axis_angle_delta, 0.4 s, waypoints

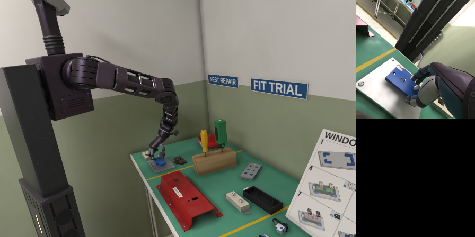R 390 -77 33, -2 -3 -100, -91 40 0, 31, tips 12 15 105, 20 59 106, 5 58 105, -8 36 47, -18 35 43. Base. Camera -308 -937 549, 68 67 -28, 67 -73 -11

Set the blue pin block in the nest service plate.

position: -0.1 0.0 -1.0; rotation: 0.20 -0.90 0.39 0.1; gripper: 1.6; thumb: 0.2 1.8 -0.4; index: -0.1 -0.9 -0.2; middle: 0.0 -0.9 -0.3; ring: 0.0 0.0 0.0; little: 0.0 0.0 0.0
base: 0.0 0.0 0.0
